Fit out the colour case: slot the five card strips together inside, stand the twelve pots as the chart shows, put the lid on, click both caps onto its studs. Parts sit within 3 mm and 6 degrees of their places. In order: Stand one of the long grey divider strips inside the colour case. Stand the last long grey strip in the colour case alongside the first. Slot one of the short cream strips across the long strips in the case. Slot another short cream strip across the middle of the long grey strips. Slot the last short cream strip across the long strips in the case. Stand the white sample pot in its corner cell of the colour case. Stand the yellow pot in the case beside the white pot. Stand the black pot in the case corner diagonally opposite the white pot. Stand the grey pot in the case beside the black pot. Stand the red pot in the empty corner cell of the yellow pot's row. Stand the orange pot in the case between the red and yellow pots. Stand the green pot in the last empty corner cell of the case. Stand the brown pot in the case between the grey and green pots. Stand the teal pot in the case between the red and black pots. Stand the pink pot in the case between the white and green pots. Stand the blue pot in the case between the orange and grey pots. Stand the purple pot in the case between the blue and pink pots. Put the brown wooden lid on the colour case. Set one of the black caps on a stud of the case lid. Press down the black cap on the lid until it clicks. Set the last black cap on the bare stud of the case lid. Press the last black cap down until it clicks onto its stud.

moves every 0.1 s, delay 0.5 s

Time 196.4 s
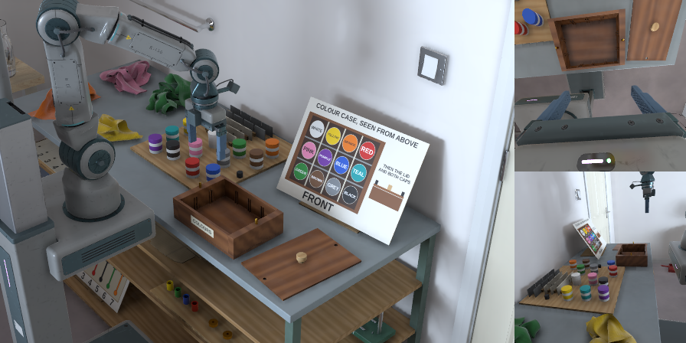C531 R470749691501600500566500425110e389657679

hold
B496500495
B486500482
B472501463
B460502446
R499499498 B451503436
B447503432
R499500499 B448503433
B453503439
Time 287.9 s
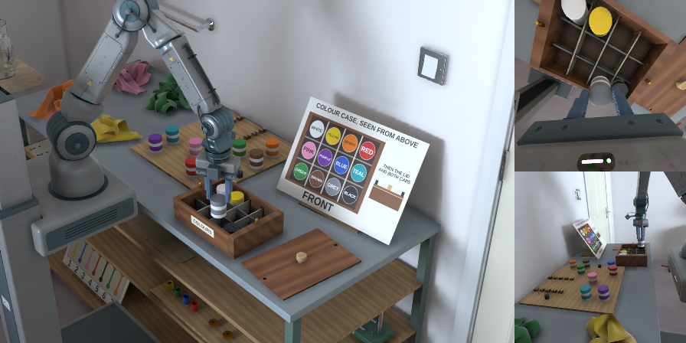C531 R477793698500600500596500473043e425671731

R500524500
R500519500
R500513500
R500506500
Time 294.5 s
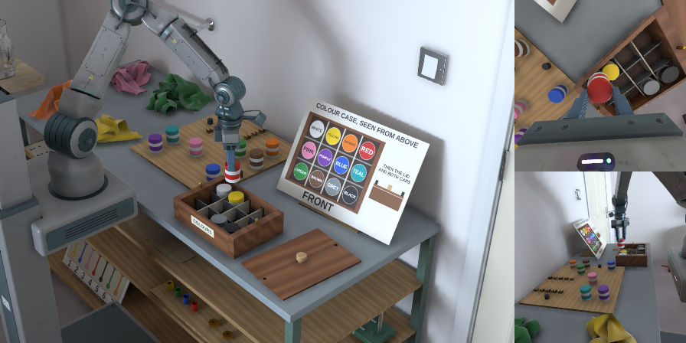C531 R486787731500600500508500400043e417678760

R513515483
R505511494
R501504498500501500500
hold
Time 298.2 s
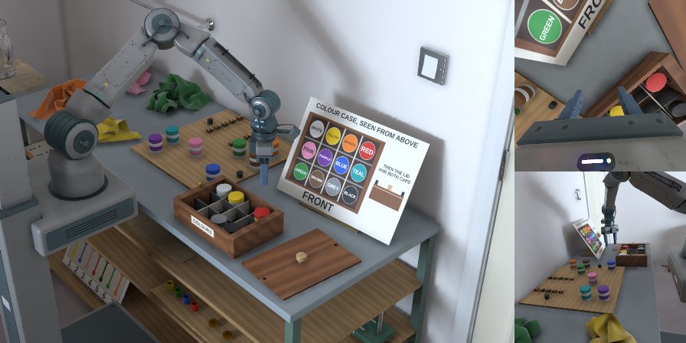C531 R508799740500600500501500400062e437696764

R506500556500497499500e495518518
R506500556501497499500e497518516
R505501557501497500500
R505502556500497500500
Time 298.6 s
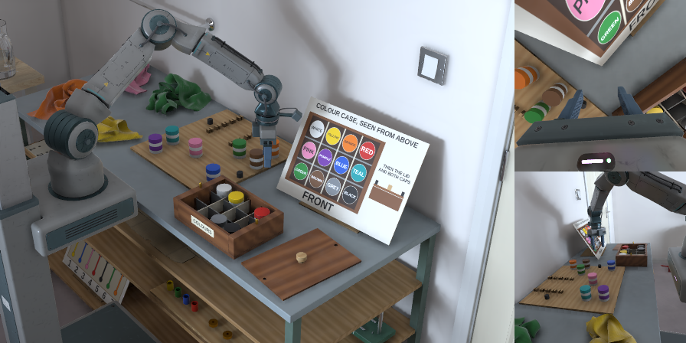C531 R510799764500600500505500400062e433700773

R505506548500497500500
R504510535
R502511520
R501506508
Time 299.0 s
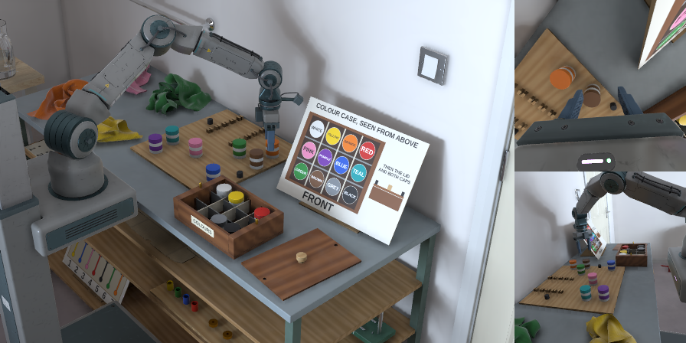C531 R512799788500600500510500400062e430708780

hold
hold
hold
hold
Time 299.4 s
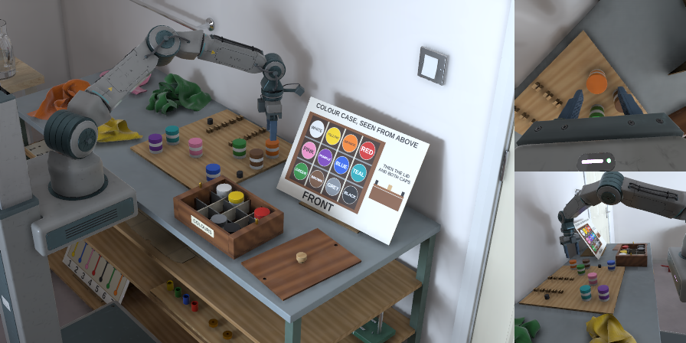C531 R514803807500600499513500401062e433718785

R501509499
R501517499
R501519500
R500515500
R500509499
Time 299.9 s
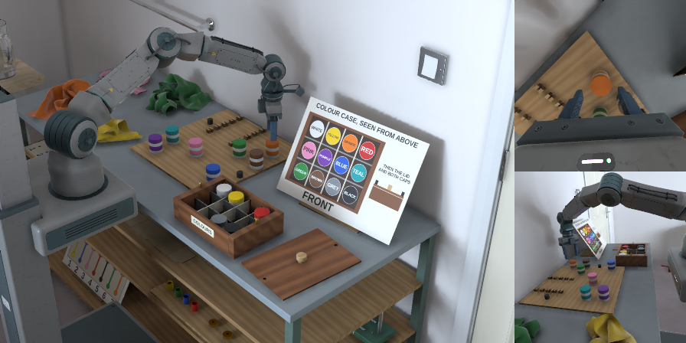C531 R514803807500600500513500401062e433719785

hold
hold
R500499500500500500475
hold
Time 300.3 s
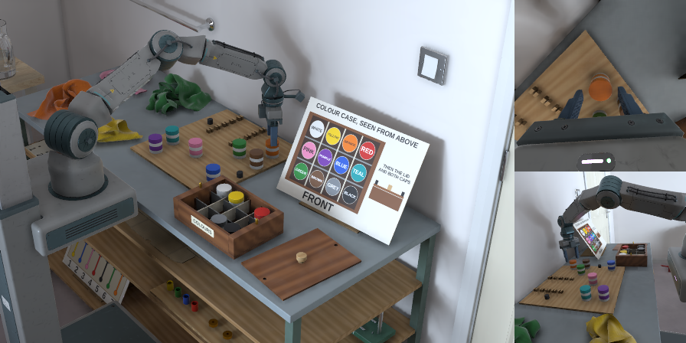C531 R514809807500600500513500401062e434721785

hold
hold
R500498500
R500487500
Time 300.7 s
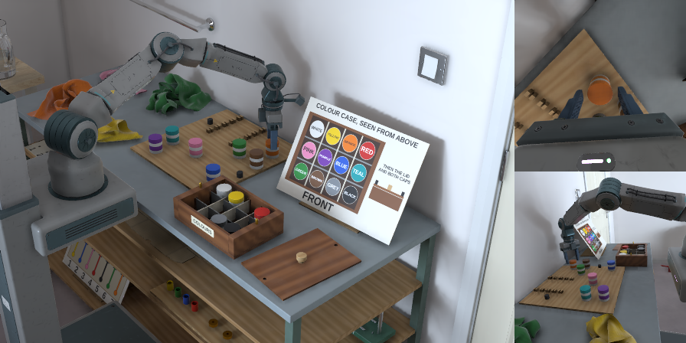C531 R514811807500600500513500401062e434722785

R499474499e494488499
R498461494e491480497
R497456487e490474494
R495460474
R492471462
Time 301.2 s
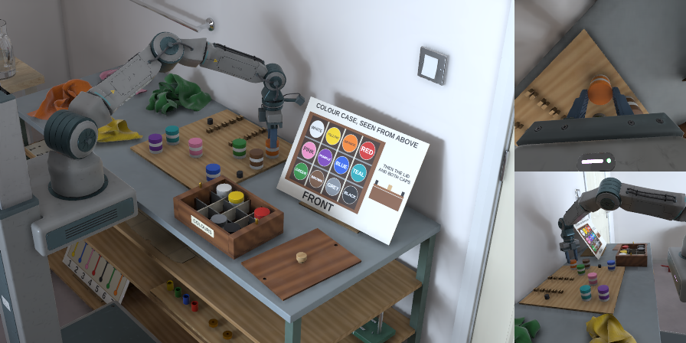C531 R514811807500600500513500401043e434722785

R491483454
R490492450
R490498448
R490500448e496481487
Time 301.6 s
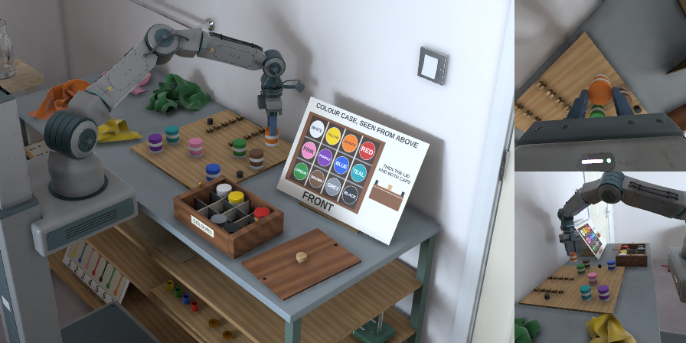C531 R513794803500600500513500401043e430711783

R490500448e498484487
R490500449e500484485
R490499448e501484483
R490499448e503486482
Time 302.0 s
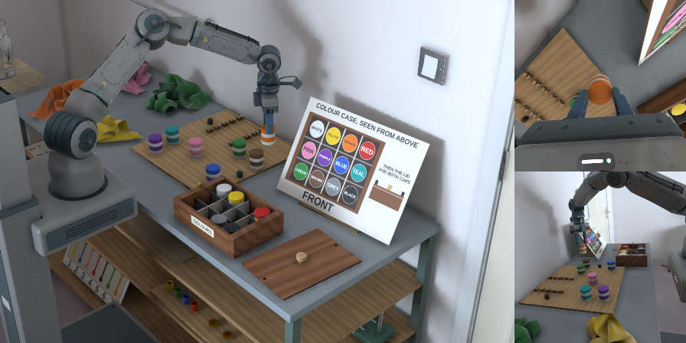C531 R510788786500600500513500401043e427701779

R490500449e504487481
R490500449e505488481
R490500449e506489480
R490500449e507491479
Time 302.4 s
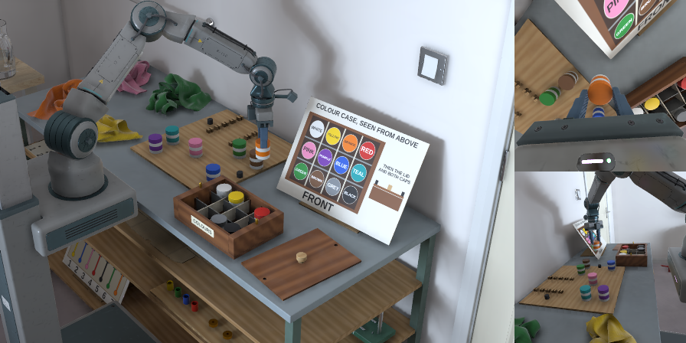C531 R505788762500600500513500401043e426692770

R490501449500500500500e509493479
R490504452
R493510466
R497514482
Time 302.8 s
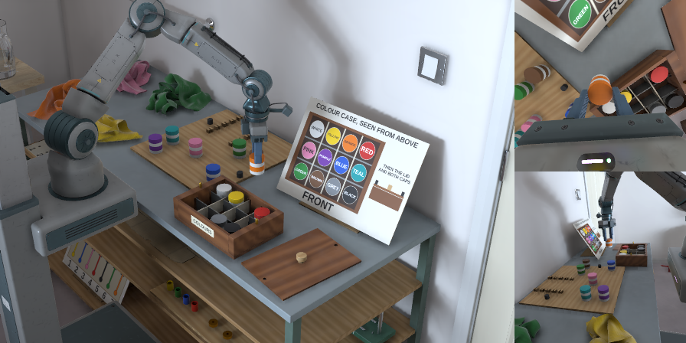C531 R502788742500600500513500401043e427687764

R499511494
hold
hold
hold
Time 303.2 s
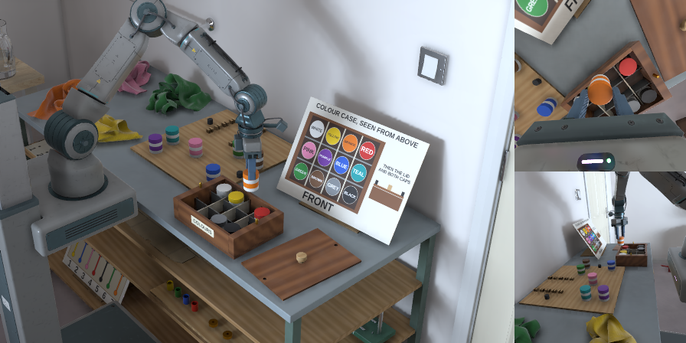C531 R497789719500600500513500401043e432684754

R500507500
R500515500
R500522500
R500524500
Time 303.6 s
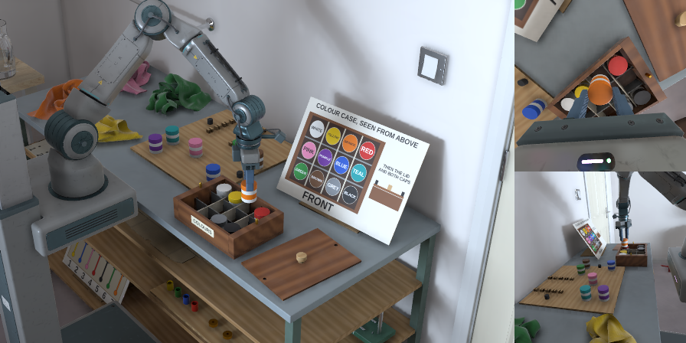C531 R497793716500600500513500401043e434685753

R500525500
R500523501e511513502
R500519500e509512502
R500514500e507508501
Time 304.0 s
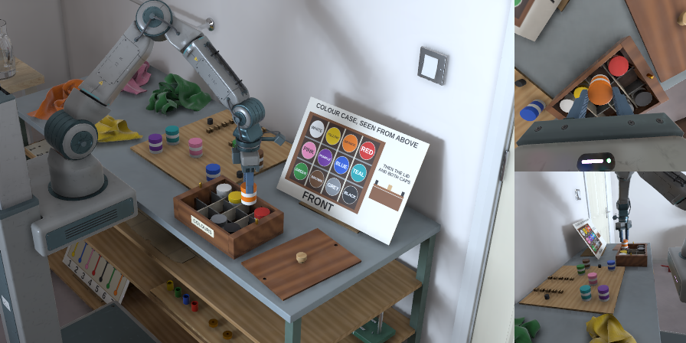C531 R497797716500600500513500401043e436687753

hold
R500502500
hold
hold
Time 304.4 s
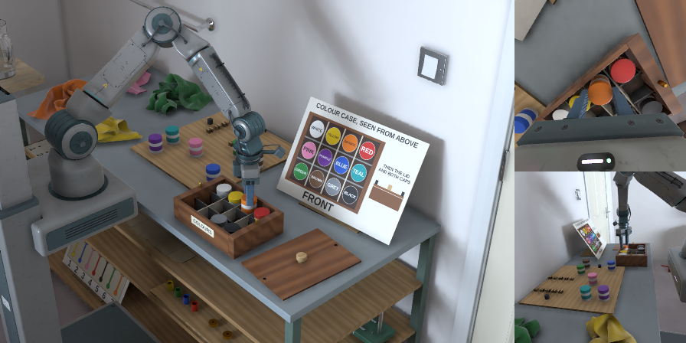C531 R497806716500600500513500401043e440691753

R500500500500500500510
R500499500500500500505
R500497500
R500487501
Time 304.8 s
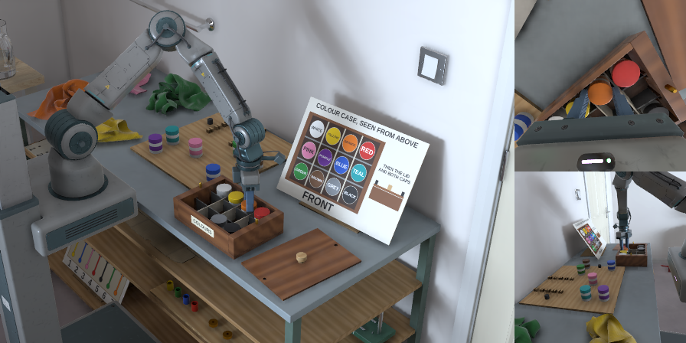C531 R497810716500600500513500401043e442693754

R500477504
R498475519500501500500
R497480536500502500514
R496488548500502500500e477497525
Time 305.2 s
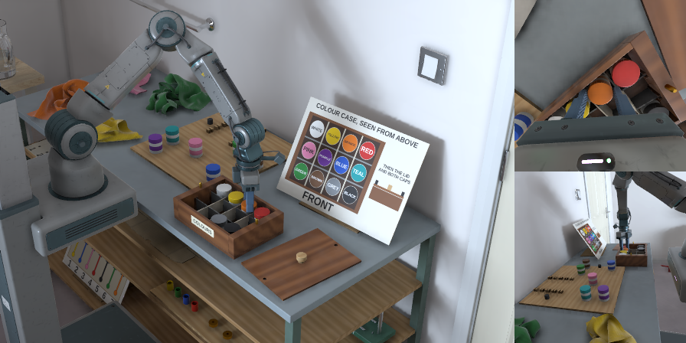C531 R497810716500600500513500401048e442693754

R496495551500503500500
R496500552500503500500
R496500552500503500500
R495500552500503500500
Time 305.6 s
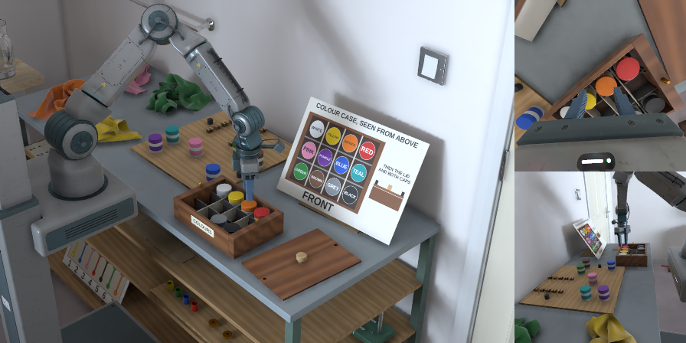C531 R496801721500600500512500401048e437689755

R496500552500503500500e483508524
R496500551500503500500e484510523
R496500551500503500500e485510521
R495500551501503500500e486511519
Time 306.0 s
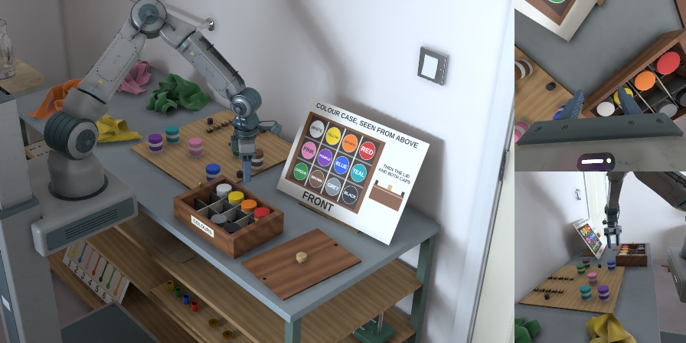C531 R494799746500600500507500400062e426689768

R496500552501503500500
R496500552500503500500
R496500552500503500500
R496502551500503500500
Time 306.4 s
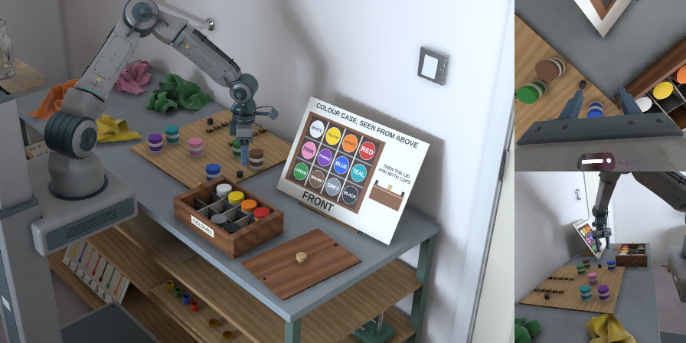C531 R492799768500600499503499400062e419693777

R496505548
R497509536501501500500
R498511523501501500500e499515510
R500508511
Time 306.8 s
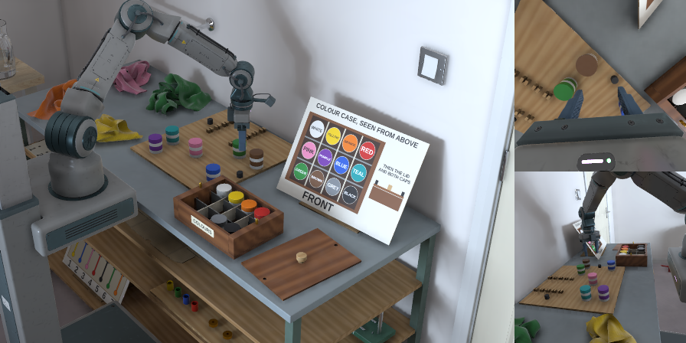C531 R491799787500600499499499400062e414697783

hold
hold
hold
hold
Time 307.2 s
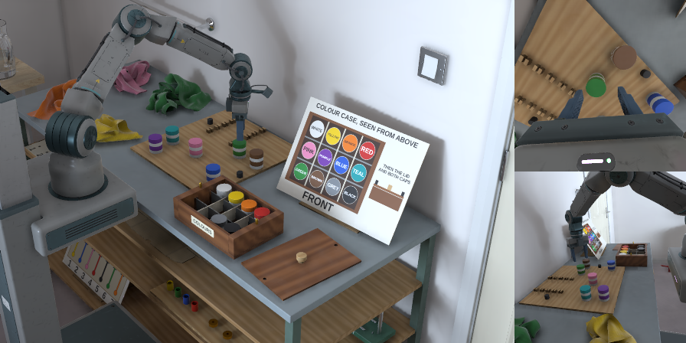C531 R489802805500600500496500400062e412703789

hold
R501508499
R501517499
R501520499
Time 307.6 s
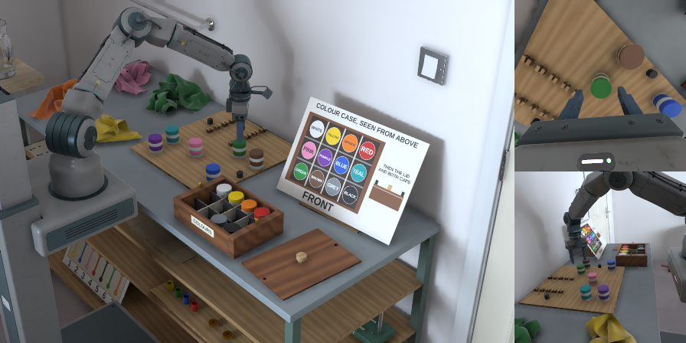C531 R489803807500600500496500400062e411706791

R500515499
R500508499
hold
hold
R500500500500500500476
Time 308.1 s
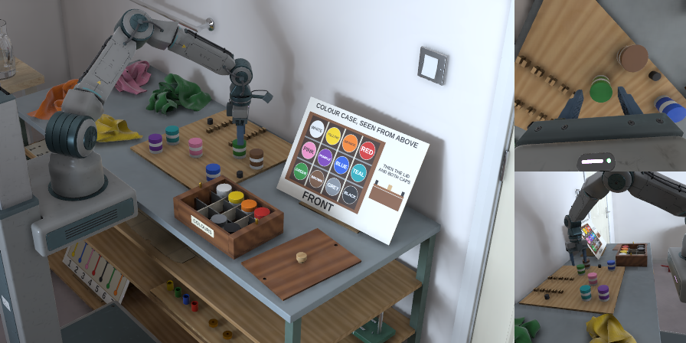C531 R489808807500600500496500400062e413707791

hold
hold
hold
R500498500
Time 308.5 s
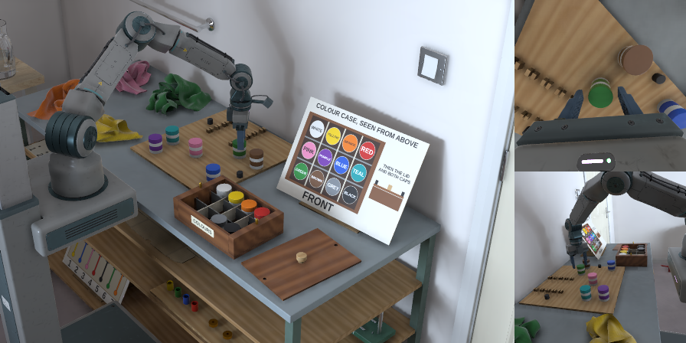C531 R489811806500600500496500400062e414709792

R500487500500500500494
R500474499
R498461494
R495455486e486473489
R491460474e484471487
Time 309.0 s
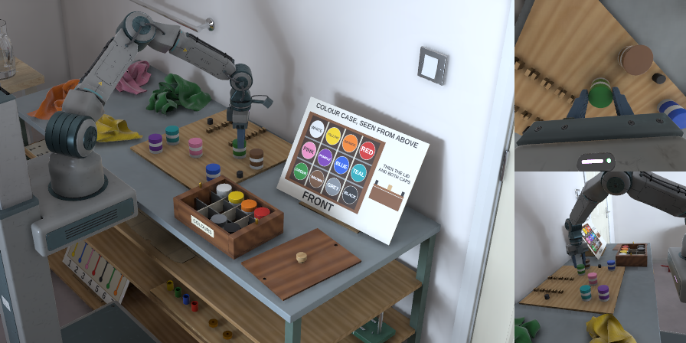C531 R489811806500600500496500400043e414709792

R487471463
R485483455
R483492451
R483498450
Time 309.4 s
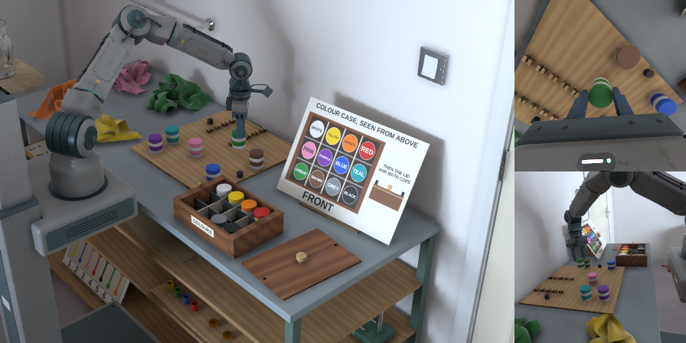C531 R488796804500600500496500400043e410700788

R483500450e494481483
R483500450
R482500450
R483500449
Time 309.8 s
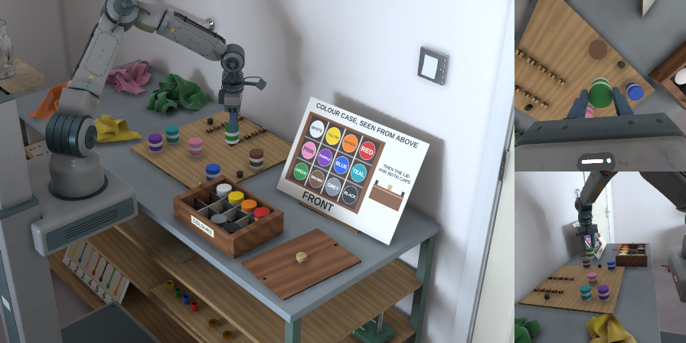C531 R483788789500600501496501400043e405691782

R483500450
R483500451e500486479
R482500450e501488479
R482500450
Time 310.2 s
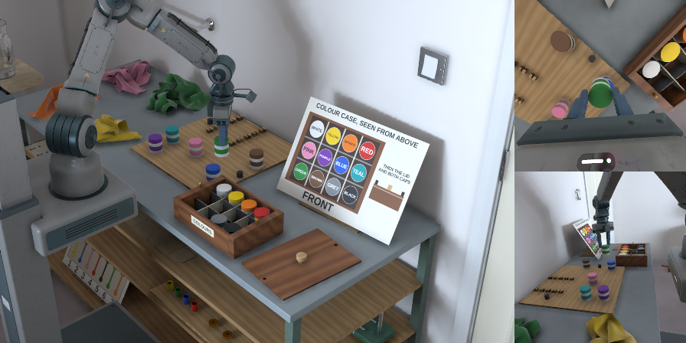C531 R476788767500600500496500400043e403682774

R483500451
R483501451
R484504455
R489511468
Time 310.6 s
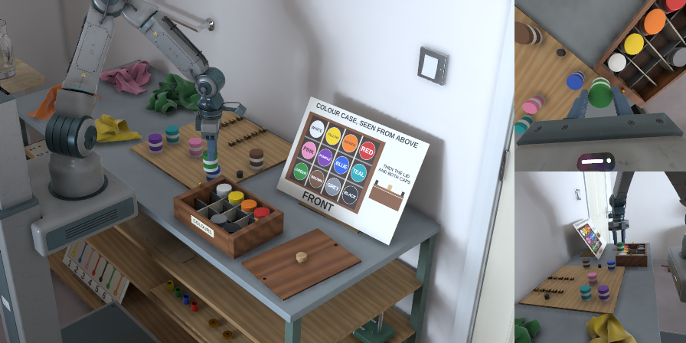C531 R469788746500600500496500400043e403674764

R494515482
R498511493
hold
R500500500
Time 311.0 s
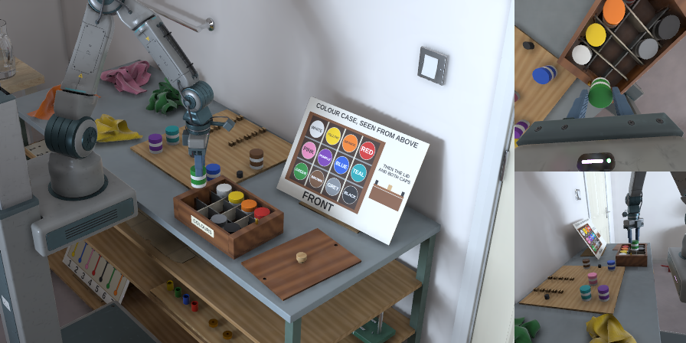C531 R461788723500600500496500400043e405667750

hold
R501501501
R501507500e508505505
R501515500
